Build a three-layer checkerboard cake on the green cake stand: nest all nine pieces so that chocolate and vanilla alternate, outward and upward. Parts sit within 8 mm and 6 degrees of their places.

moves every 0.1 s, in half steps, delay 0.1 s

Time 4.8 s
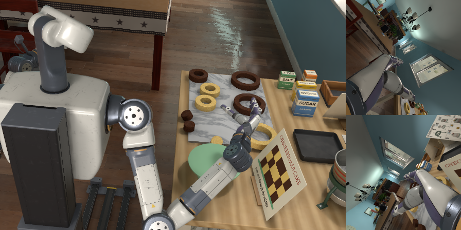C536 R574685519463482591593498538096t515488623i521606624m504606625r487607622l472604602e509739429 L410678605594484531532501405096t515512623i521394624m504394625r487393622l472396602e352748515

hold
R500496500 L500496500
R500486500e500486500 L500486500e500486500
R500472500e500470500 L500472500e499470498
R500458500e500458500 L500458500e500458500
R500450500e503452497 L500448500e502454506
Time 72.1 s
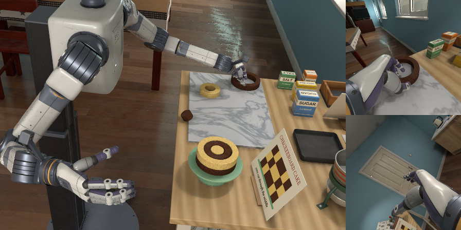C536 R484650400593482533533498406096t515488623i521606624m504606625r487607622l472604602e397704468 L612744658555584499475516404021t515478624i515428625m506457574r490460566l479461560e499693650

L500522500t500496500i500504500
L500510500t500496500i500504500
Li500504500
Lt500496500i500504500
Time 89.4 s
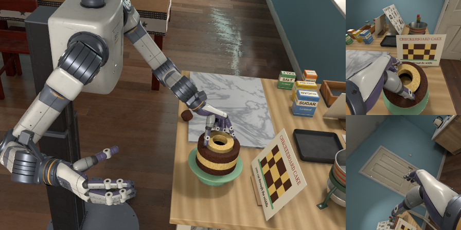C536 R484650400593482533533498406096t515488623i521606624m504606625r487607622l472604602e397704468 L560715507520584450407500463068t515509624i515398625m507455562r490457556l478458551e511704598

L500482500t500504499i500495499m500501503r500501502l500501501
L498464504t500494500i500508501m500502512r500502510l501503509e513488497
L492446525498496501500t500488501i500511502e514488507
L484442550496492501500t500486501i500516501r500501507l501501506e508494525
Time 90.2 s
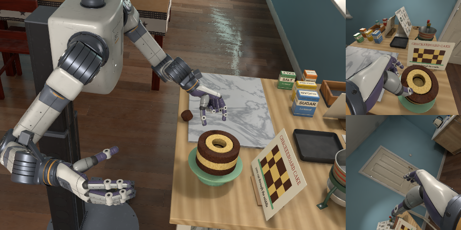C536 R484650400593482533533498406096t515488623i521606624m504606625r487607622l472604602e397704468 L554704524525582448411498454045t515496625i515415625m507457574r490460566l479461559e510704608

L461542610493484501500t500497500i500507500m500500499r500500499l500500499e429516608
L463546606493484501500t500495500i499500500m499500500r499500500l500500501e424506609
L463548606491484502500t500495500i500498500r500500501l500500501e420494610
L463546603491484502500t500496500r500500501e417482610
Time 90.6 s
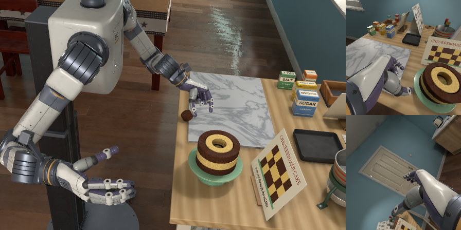C536 R484650400593482533533498406096t515488623i521606624m504606625r487607622l472604602e397704468 L547713546530579446417494445040t515493624i515419626m506457574r490460566l479461560e496708629

L462548604493484501500e416468611
L463548603493484501500l500500499e417454607
L463550603493484501500e418440604
L463550603491484502500e424428597
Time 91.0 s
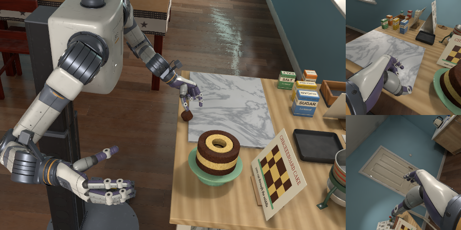C536 R484650400593482533533498406096t515488623i521606624m504606625r487607622l472604602e397704468 L539722567536576446424490436039t515490624i515416625m506457574r490460567l478461560e479702652

L463552603491484502500e433418589
L465554602493484501500e444412577
L465558599493484501500e456412563
L467558592493486501500
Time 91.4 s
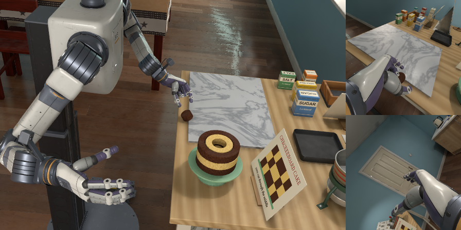C536 R484649400593482533533498406096t515488623i521606624m504606625r487607622l472604602e397704468 L532733588541573446431486429039t515490625i515416625m506457574r490460567l478461559e465686670

L475546573496490501500
L484532550
L492518528498498501500
L496510514
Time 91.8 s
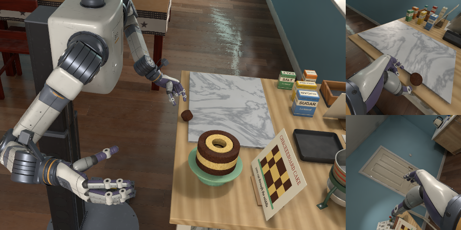C536 R484650400593482533533498406096t515488623i521606624m504606625r487607622l472604602e397704468 L528741601544572446435483426039t515490625i515416625m506457574r490460567l478461559e460673677

hold
hold
hold
L502500493502498496500
L505502488505496491500
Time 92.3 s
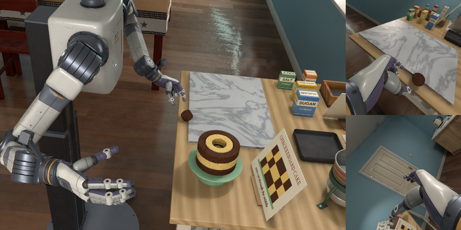C536 R484650400593482533533498406096t515488623i521606624m504606625r487607622l472604602e397704468 L527742602544572446436483426039t515490625i515416625m506457574r490460567l478461559e460671678

L507504481507494486500
L509506480507494484500
L509506477509494482500
L508504475509494482500
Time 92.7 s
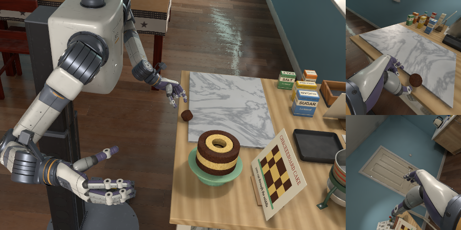C536 R484650400593482533533498406096t515488623i521606624m504606625r487607622l472604602e397704468 L529742599551570450437491423039t515490625i515416625m506457574r490460567l478461559e457680674

L508504475509494482500
L506504476509494482500
L506508476509494482500
L506508476507494481500e493542464
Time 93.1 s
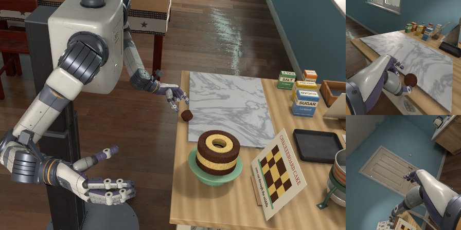C536 R484650400593482533533498406096t515488623i521606624m504606625r487607622l472604602e397704468 L531743594562566457440504420039t515490625i515416625m506457574r490460567l478461559e454690667

L507512481507494481500
L508516485509494482500
L509520492509494482500
L509522495509494482500t500496500i500505500
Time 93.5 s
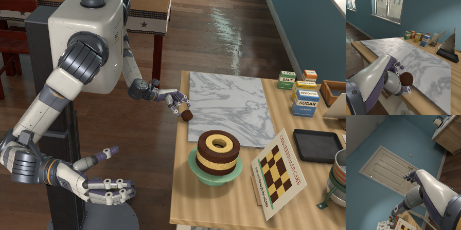C536 R484650400593482533533498406096t515488623i521606624m504606625r487607622l472604602e397704468 L533745591571560463445516418039t515490625i515416625m506457574r490460567l478461559e452698659

L509520498507496486500
L507514499504498492500t500496500i500505500
Lt500497500i500505500
Lt500497500i500505500
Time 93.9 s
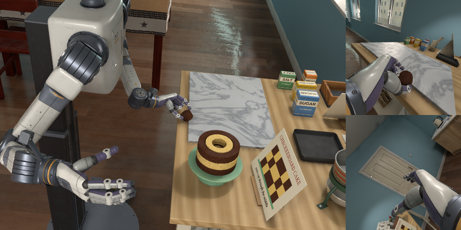C536 R484650400593482533533498406096t515488623i521606624m504606625r487607622l472604602e397704468 L535749590578554468449525418033t515487625i515421625m506457574r490460567l478461559e452703654

L500500500t500496500i500505500
Lt500496500i500505500
Lt500498500i500503500r500500499
Lt501493499i501507499m501500498r500500498l501500499
Lt501489498i501511498m501500497r500500497l501500497
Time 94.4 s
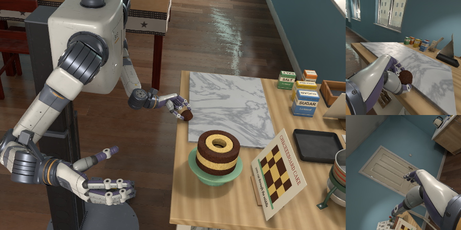C536 R484650400593482533533498406096t515488623i521606624m504606625r487607622l472604602e397704468 L535749590578554468449525418029t515485625i515425626m506457574r490460566l478461559e452703654

Lt501489498i501512498m500500497r500500497
Lt501488498i501513497m500500497r500500497l501500497
L500492500i501513498m500500497r500500497l501499497
L500480500m500500497r500500497
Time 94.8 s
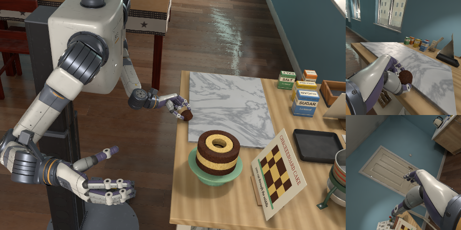C536 R484650400593482533533498406096t515488623i521606624m504606625r487607622l472604602e397704468 L535749590578554468449525418028t515484624i515426625m506457571r490460563l479461556e452703654

L502460493501502502500m500500497r500500497l500500498
L506438482502506506500m500500497r500499497l500500498
L513424466503512510500e523494509
L521416444506516513500m500500497r500499498l500499498e537504498
